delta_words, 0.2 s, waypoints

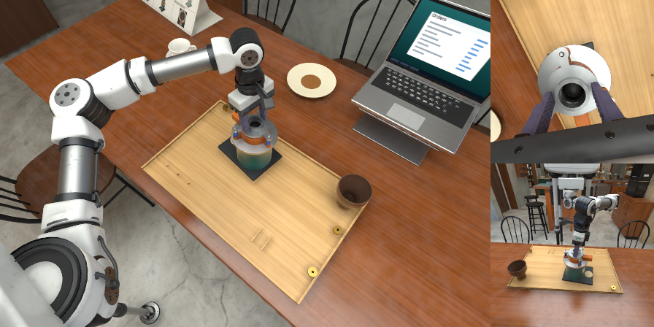R 13 610 491, 9 99 -7, -76 2 -66, 56. Base. Camera 1537, -2 86 51, 100 2 0

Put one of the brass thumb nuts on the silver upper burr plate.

R left 1 up 13 away 3 ccw 1 B500500500
